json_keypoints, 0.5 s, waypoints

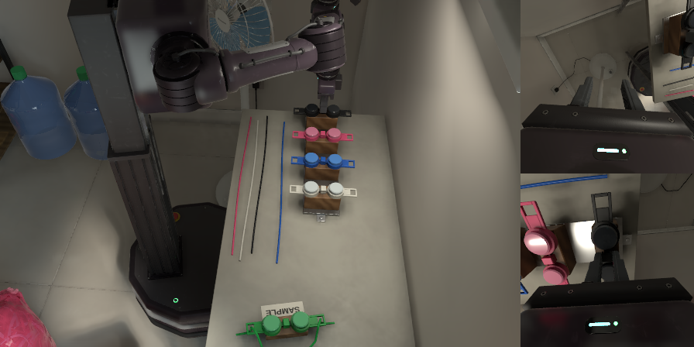R 466 82 87, 1 -1 -100, 22 98 0, 17. L 502 292 195, 0 0 -100, -55 -83 0, 47. Base. Camera 133 -992 1057, 8 65 -76, 99 -13 -1
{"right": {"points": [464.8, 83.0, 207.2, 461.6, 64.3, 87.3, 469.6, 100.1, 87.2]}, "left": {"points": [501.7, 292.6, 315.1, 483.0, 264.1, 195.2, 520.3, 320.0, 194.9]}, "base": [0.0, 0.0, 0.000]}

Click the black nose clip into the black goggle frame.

{"right": {"points": [463.6, 82.0, 190.5, 462.0, 72.6, 70.5, 466.3, 92.1, 70.5]}, "left": {"points": [501.5, 292.0, 315.1, 483.1, 263.7, 195.1, 520.4, 319.6, 195.1]}}
